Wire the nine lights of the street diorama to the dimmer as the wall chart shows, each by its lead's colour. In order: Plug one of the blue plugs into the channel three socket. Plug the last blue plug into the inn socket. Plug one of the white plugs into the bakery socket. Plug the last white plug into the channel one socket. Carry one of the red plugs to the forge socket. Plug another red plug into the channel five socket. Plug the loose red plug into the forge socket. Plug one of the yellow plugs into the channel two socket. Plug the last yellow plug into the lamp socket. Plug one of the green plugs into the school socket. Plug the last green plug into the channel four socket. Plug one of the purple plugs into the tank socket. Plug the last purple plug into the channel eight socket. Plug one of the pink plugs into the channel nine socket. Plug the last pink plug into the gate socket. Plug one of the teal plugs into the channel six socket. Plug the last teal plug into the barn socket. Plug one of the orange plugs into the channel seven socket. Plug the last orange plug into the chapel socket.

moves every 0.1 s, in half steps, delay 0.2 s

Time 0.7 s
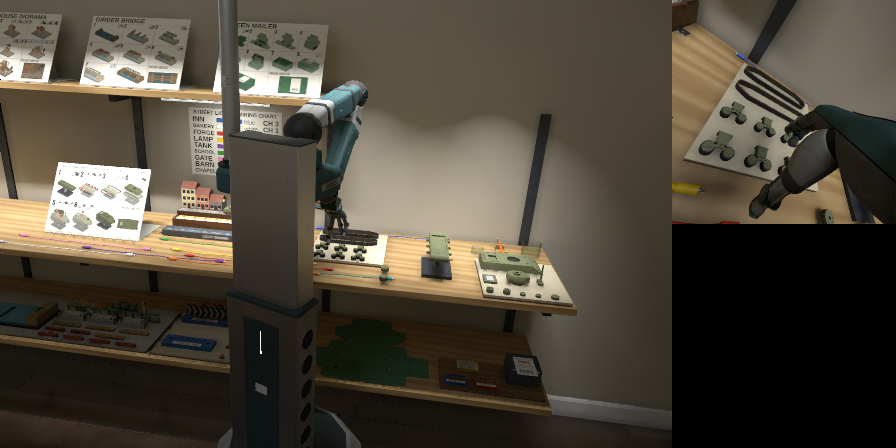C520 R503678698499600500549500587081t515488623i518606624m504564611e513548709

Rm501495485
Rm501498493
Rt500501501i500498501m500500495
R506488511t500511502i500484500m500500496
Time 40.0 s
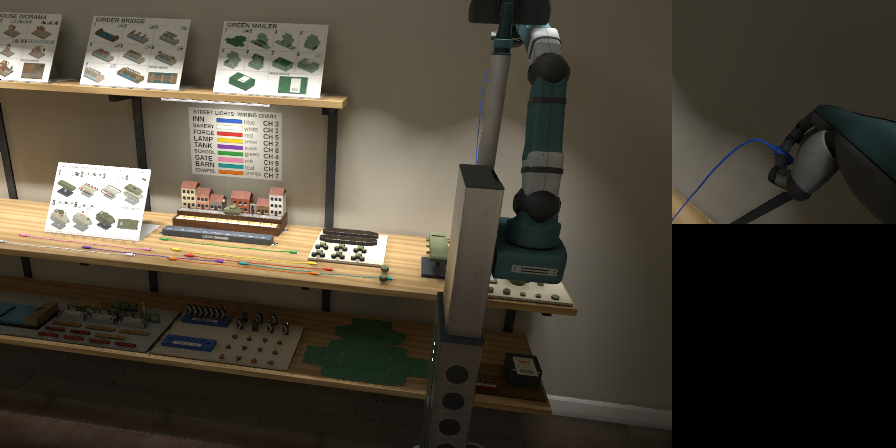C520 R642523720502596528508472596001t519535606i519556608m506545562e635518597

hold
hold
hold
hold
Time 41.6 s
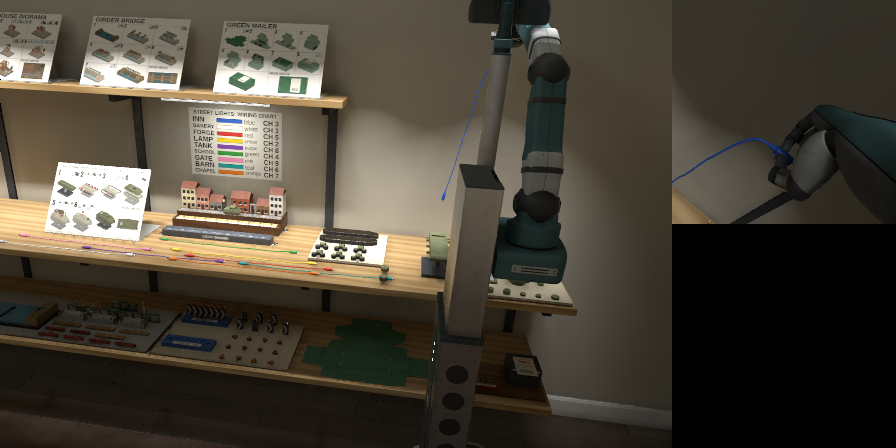C520 R642523720502596528508472596001t519535606i519556608m506545562e635518597

hold
hold
hold
hold
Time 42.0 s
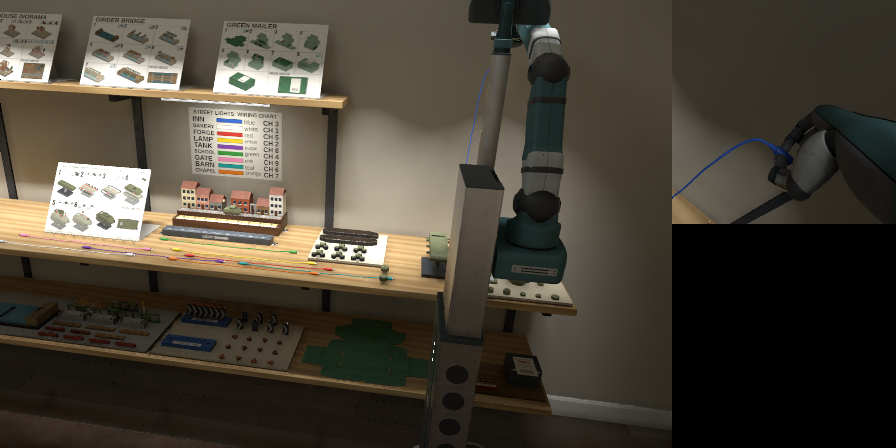C520 R642523720502596528508472596001t519535606i519556608m506545562e635518597

hold
hold
hold
Rt499509496
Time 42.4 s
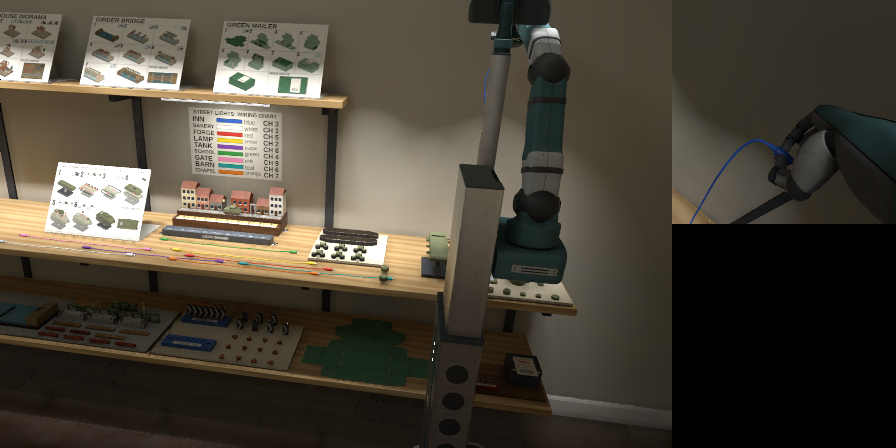C520 R642523720502596528508472596001t519535606i519556608m506545562e635518597

hold
hold
hold
hold
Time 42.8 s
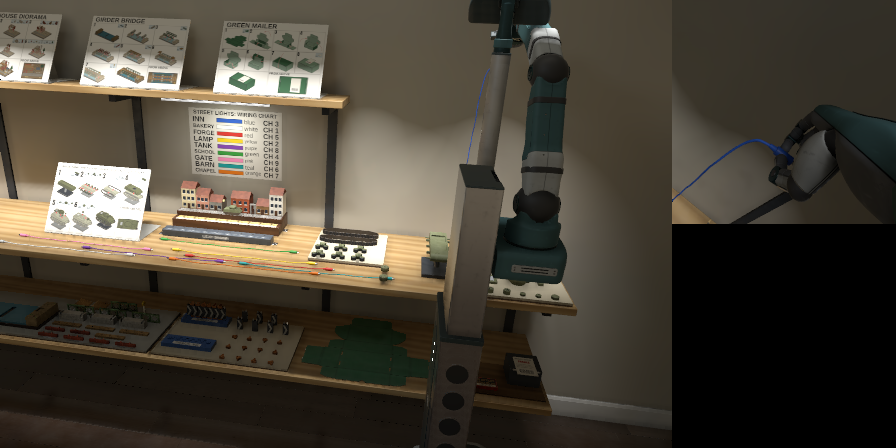C520 R642523720502596528508472596001t518535606i519556608m506545562e635518597

R512500498500502500500
R523502493498504501500
R534502489498506501500
R543502488498508501500
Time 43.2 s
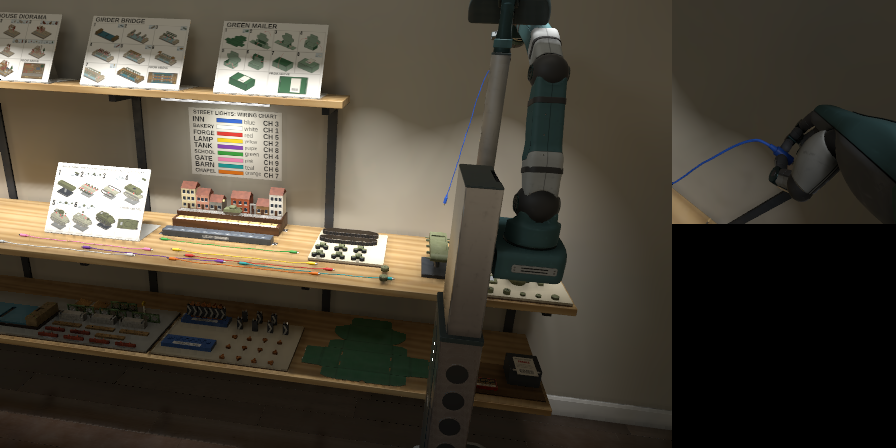C520 R644523720503596528510472596001t518535606i519556608m506545562e635518597

R551502483496510501500
R559504480496512500500
R569504474496514500500
R578504468494516502500
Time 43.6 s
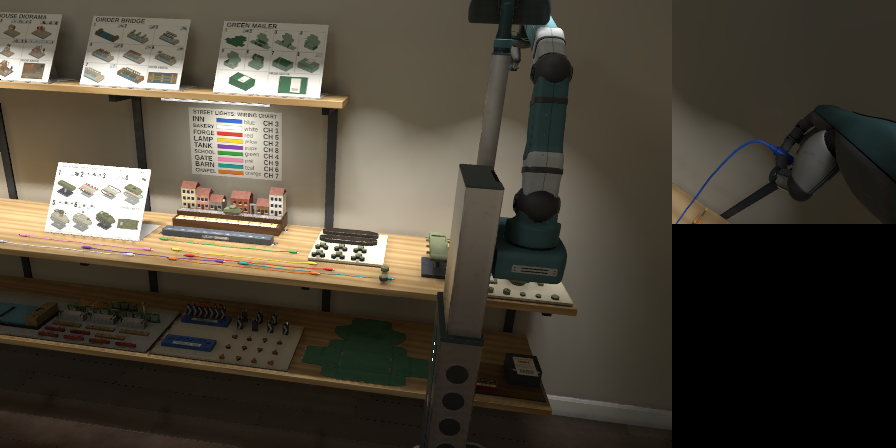C520 R654524716504597525517474595001t518535606i519556608m506545562e637517595

R586504461494520502500
R594506456494520500500
R602506448492522501500
R608506442493524503500
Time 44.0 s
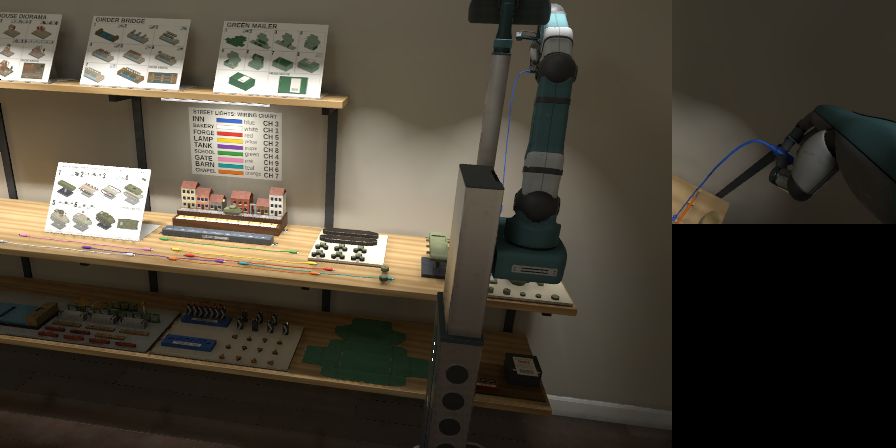C520 R671525709506598521530478593001t518535606i519556608m506545562e639517593

R614508435493526503500
R612508430491526504500
R606508425491526504500
R600508426493526503500
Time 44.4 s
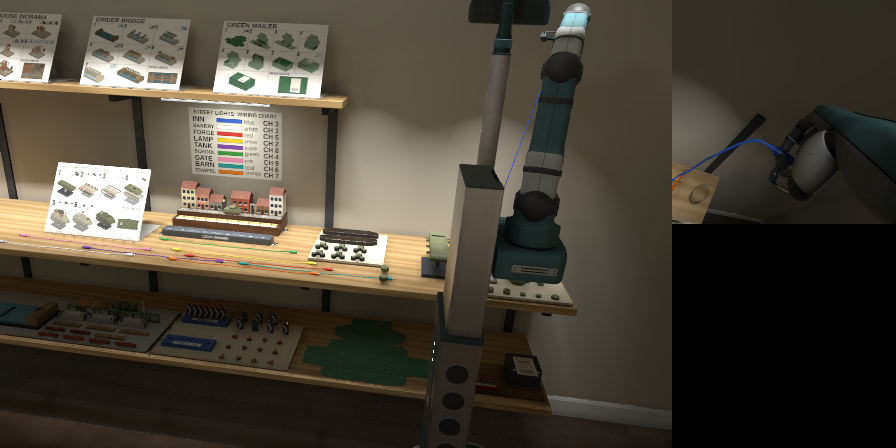C520 R693526696507599514547485587000t518535606i519556608m506545562e642517590

R591506429494524502500
R581504431494522502500
R569504440494518502500
R559504448494516502500
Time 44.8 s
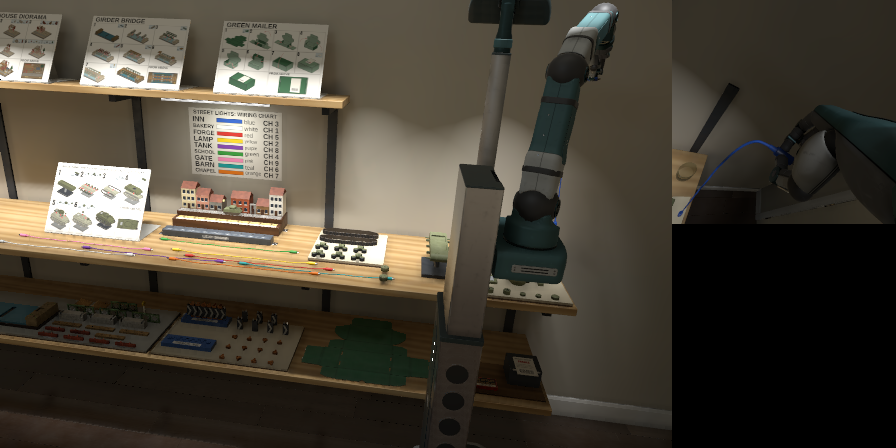C520 R711528681506599509562490578000t517535606i519556608m506545562e644517588

R551504453494514502500
R545504455496512501500
R539504457496512501500
R533502462496510501500
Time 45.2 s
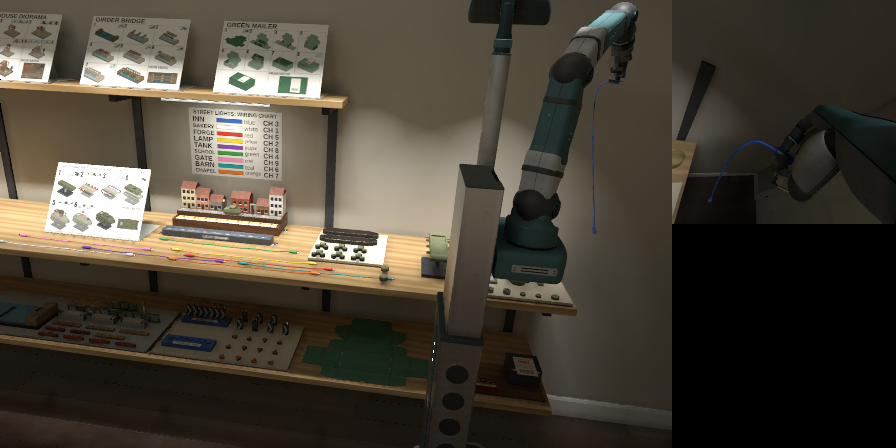C520 R723529670504600505571493571000t517535606i519556608m506545562e646517588

R519502476498506501500t502509496
R509500490
hold
hold
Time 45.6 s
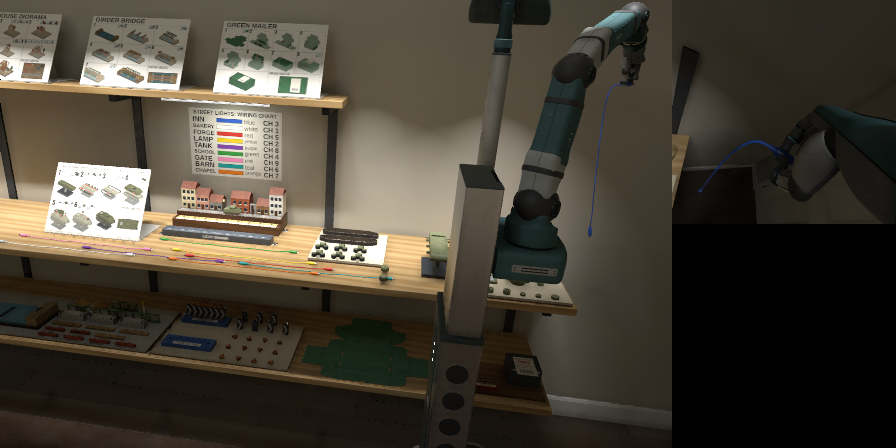C520 R726529666504600504573495568000t518535606i519556608m506545562e647517587

hold
hold
hold
B497500500
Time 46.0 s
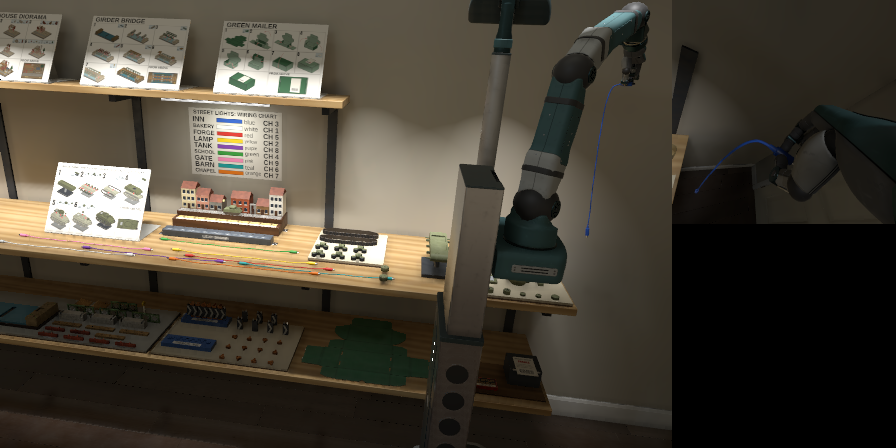C520 R726529666504600503573495568000t518535606i519556608m506545562e647517587

B493500500
B489500500
B485500500
B480500500
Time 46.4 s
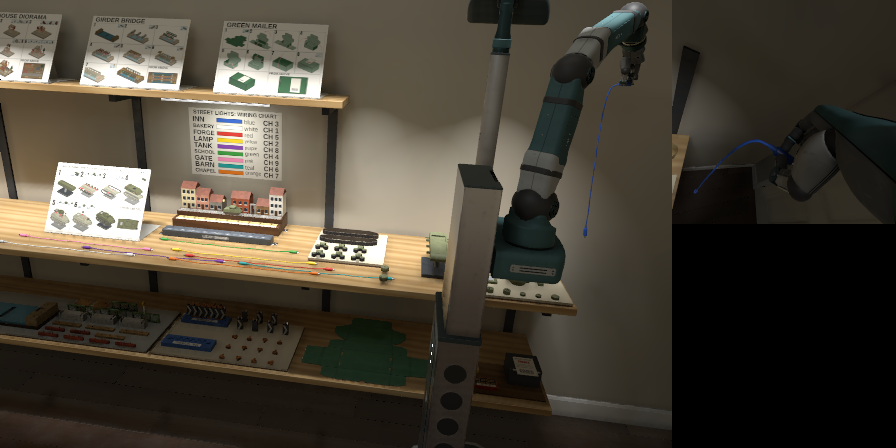C520 R724529666504600504573495568000t518535606i519556608m506545562e644517588

B476500500
B473500500
B469500500
B465500500
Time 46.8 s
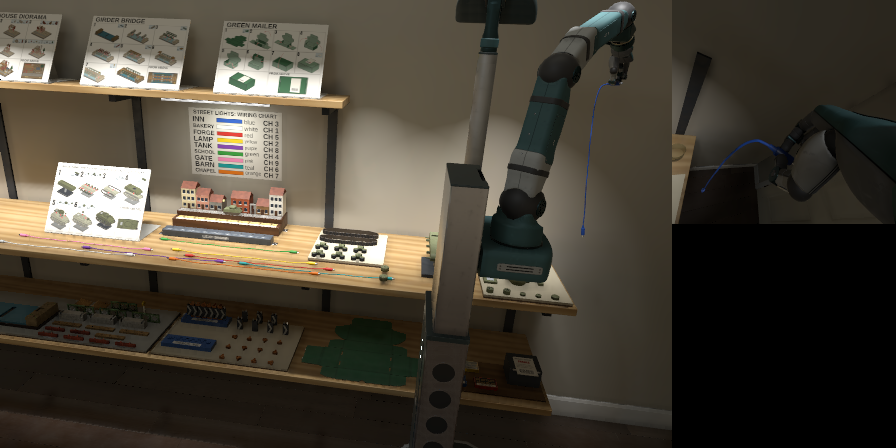C520 R714529668504600504573495568000t518535606i519556608m506545562e635517589

B462500500
B458500500
B454500501
B451500501
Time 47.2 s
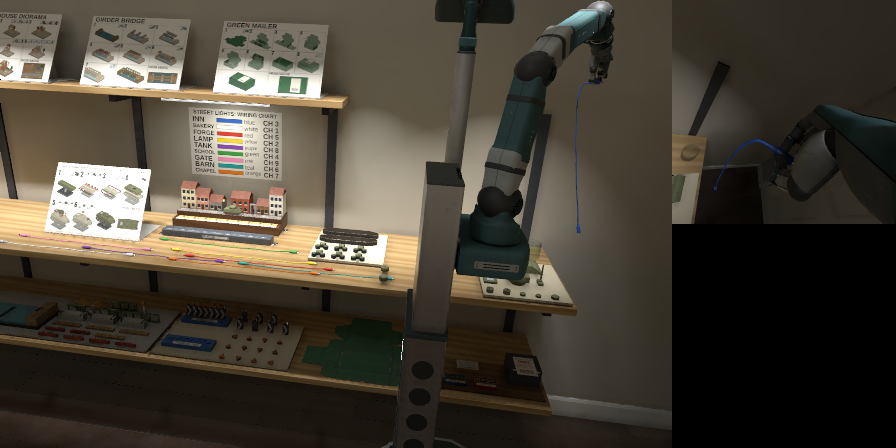C520 R699529670504600504573495568001t518535606i519556608m506545562e619517592

B448500500
B445500500
B442500500
B439500500
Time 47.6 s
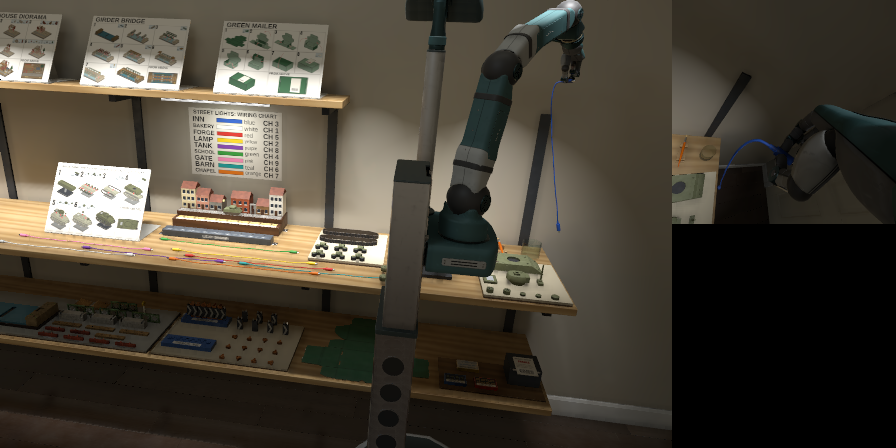C520 R677529674504600504573495568001t518535606i519556608m506545562e597517595

B437500500
B435500500
B433500500
B431500500
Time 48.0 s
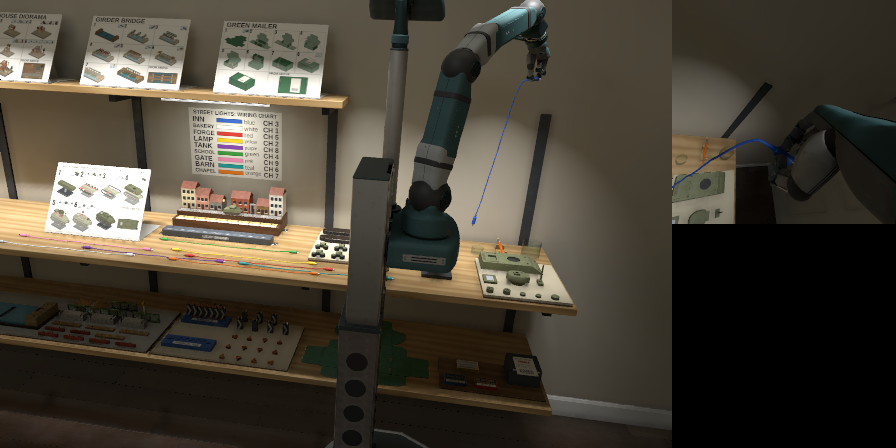C520 R650529678504600504573495568001t518535606i519556608m506545562e571517599

B428500501
B427500501
B426500500
B425500500
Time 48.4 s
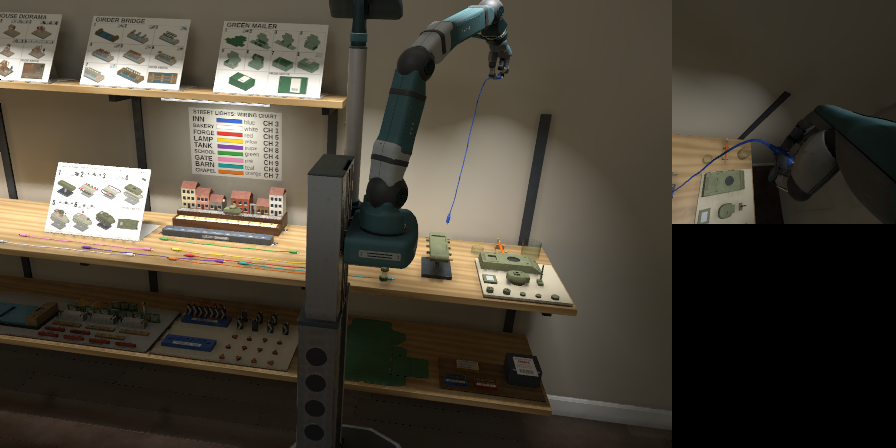C520 R616529684504600504573495568001t518535606i519556608m506545562e541517604

B423500500
B423500500
B423500500
B422500500
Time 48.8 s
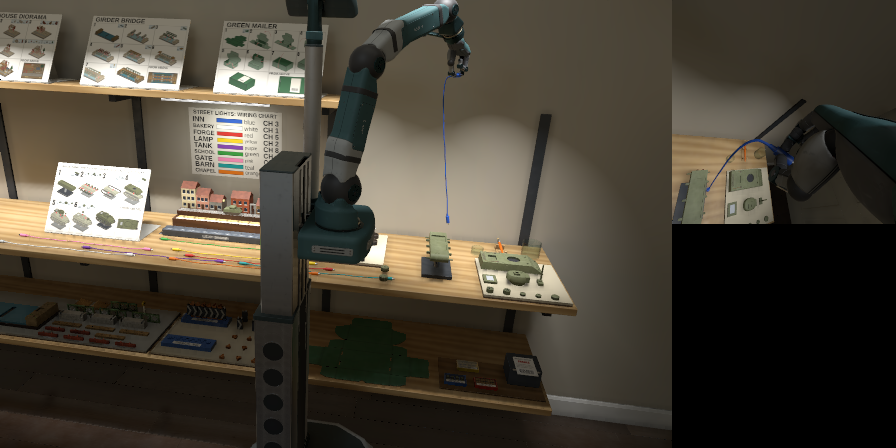C520 R588529688504600504573495568001t518535606i519556608m506545562e509517609

B422500500
B423500500
B423500501
B423500501
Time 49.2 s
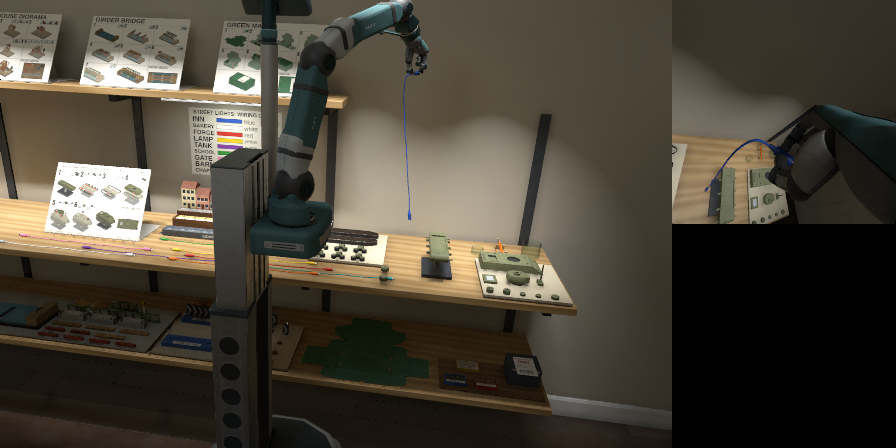C520 R555529693504600504573495568001t518535606i519556608m506545562e476517614

B425500500
B426500500
B427500500
B429500500
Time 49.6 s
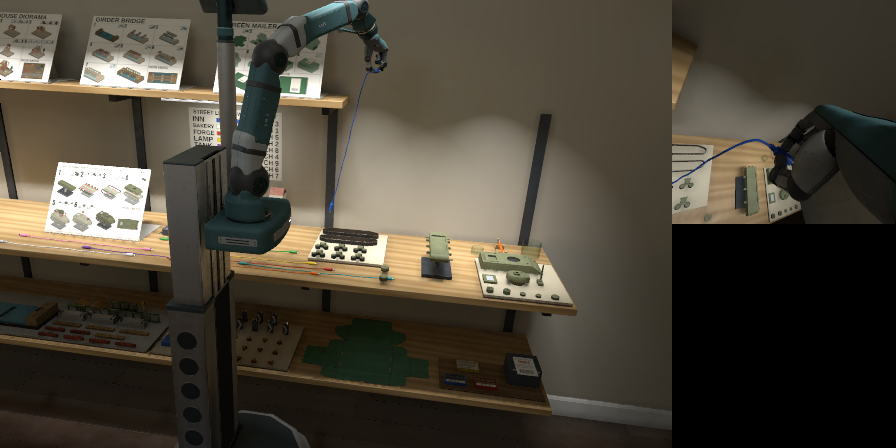C520 R523529698504600504573495568001t518535606i519556608m506545562e444517619

B431500500
B433500500
B435500500
B436500501
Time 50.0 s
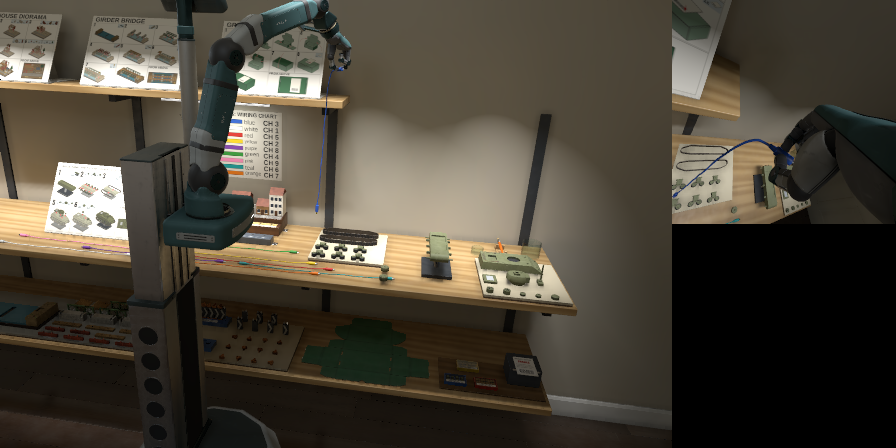C520 R493529702504600504573495568001t518535606i519556608m506545562e414517623

B439500501
B441500500
B445500500
B448500500
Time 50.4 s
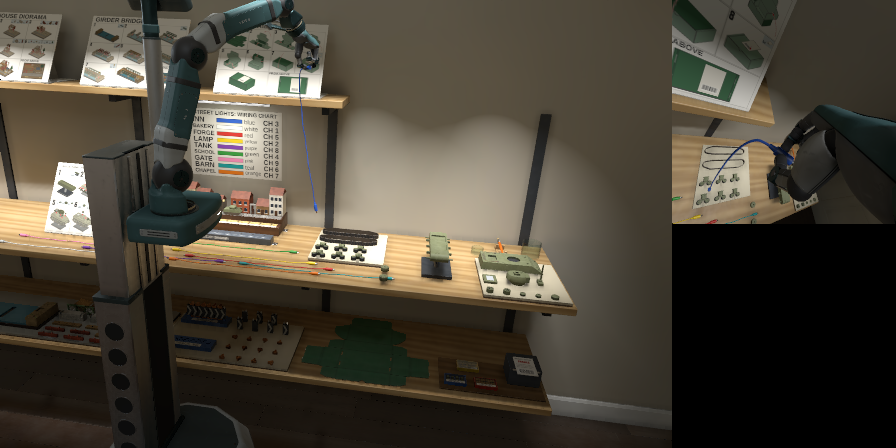C520 R467529707504600504573495568001t518535606i519556608m506545562e388517627

B451500500
B454500500
B457500500
B461500500
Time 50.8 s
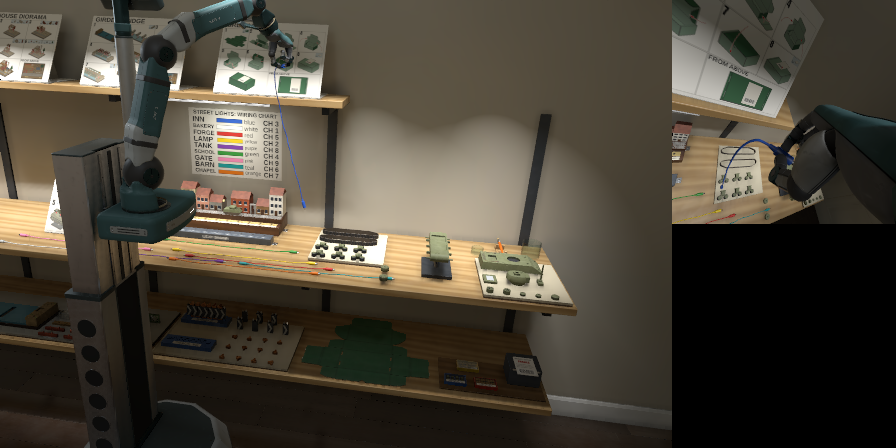C520 R446529710504600504573495568001t518535606i519556608m506545562e367517630

B465500500
B468500500
B472500500
B476500500
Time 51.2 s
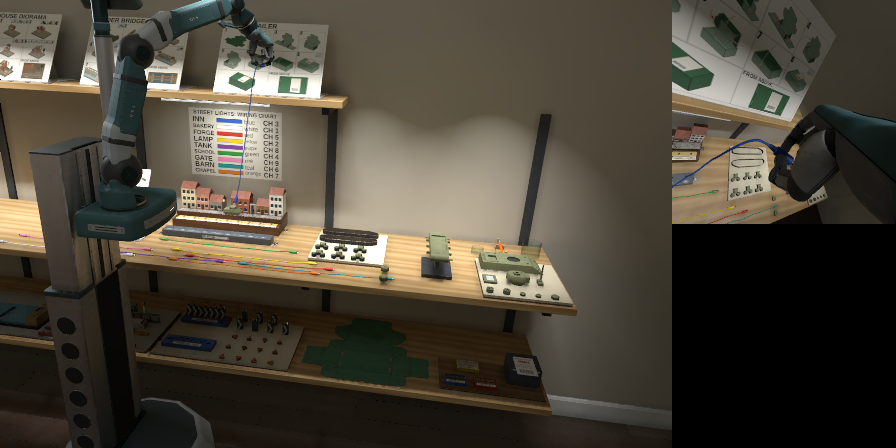C520 R431529712504600504573495568001t518535606i519556608m506545562e352517633

B480500500
B484500500
B488500500
B493500500
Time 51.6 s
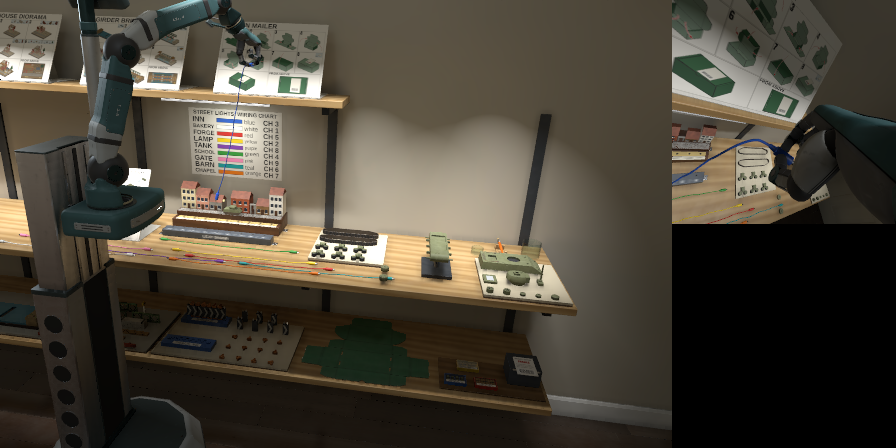C520 R421529713504600504573495568001t518535606i519556608m506545562e343517634

hold
hold
hold
hold
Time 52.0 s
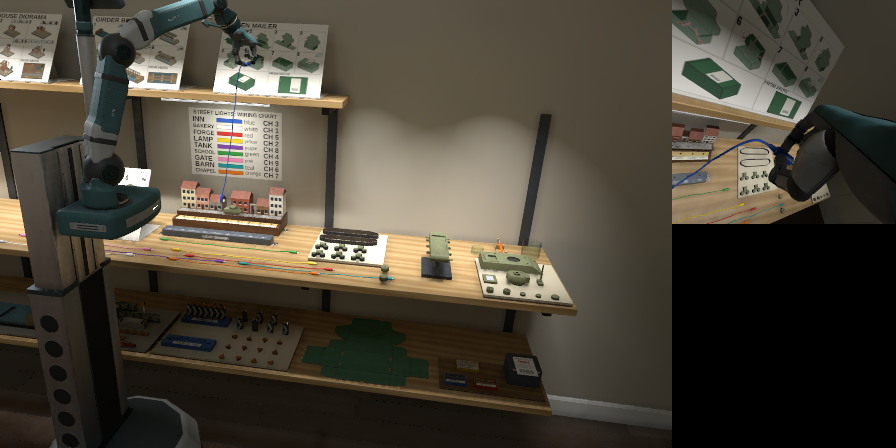C520 R420529714504600504573495568001t518535606i519556608m506545562e341517634

hold
hold
hold
hold
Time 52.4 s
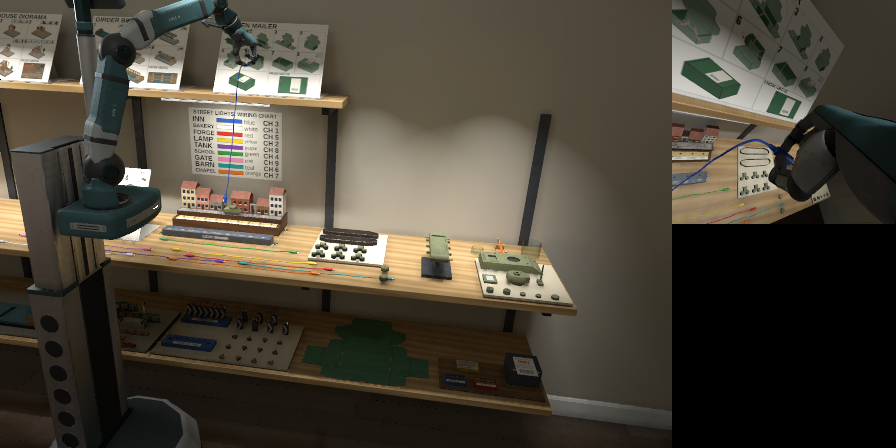C520 R420529714504600504573495568001t518535606i519556608m506545562e341517634

hold
hold
hold
hold
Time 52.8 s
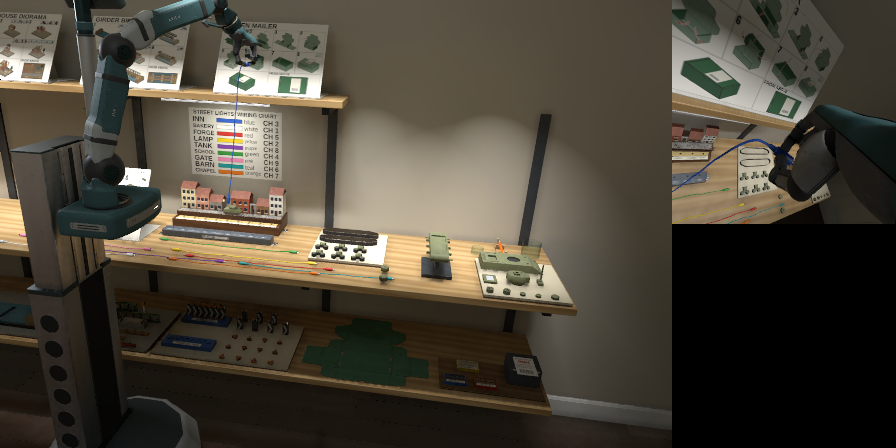C520 R420529714504600504573495568001t518535606i519556608m506545562e341517634

hold
hold
hold
hold
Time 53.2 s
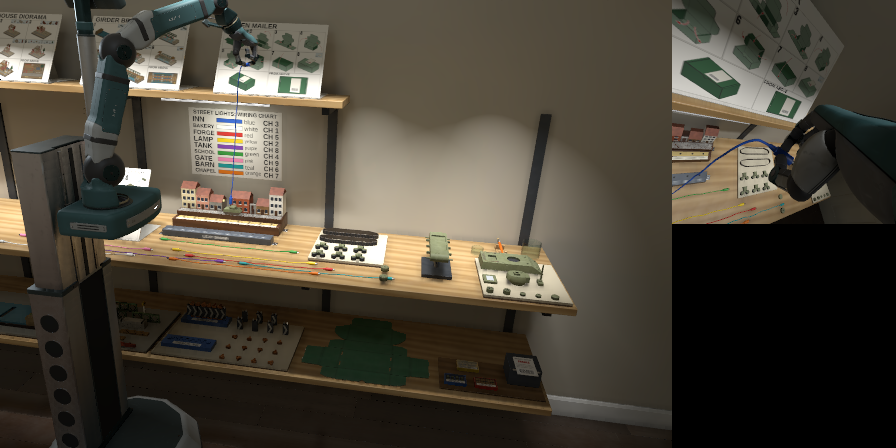C520 R420529714504600504573495568001t518535606i519556608m506545562e341517634

hold
hold
R491502504500498500500
R482504509498496501500
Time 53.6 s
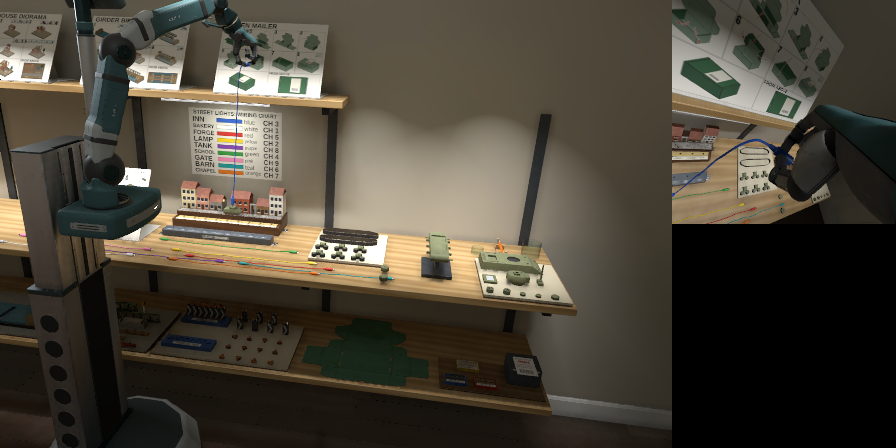C520 R420529714504600504573495568001t518535606i519556608m506545562e341517634

R471506513499494503500
R461508517499492503500
R451510518497488503500
R441512520497486503500
